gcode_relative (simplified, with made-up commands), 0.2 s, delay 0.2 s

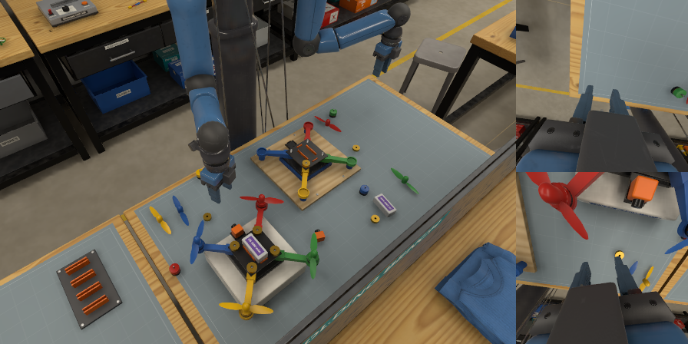R 430 -306 912, 0 0 -100, 52 -85 0, 46. L 191 480 910, 0 0 -100, 18 -98 0, 33. Base. Camera 984 -478 1720, -55 29 -78, 47 88 0

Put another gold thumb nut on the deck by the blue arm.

T1 G91 G1 X0.1 Y-15.9 Z-26.1 A0.0 B0.0 C6.5 S46.0
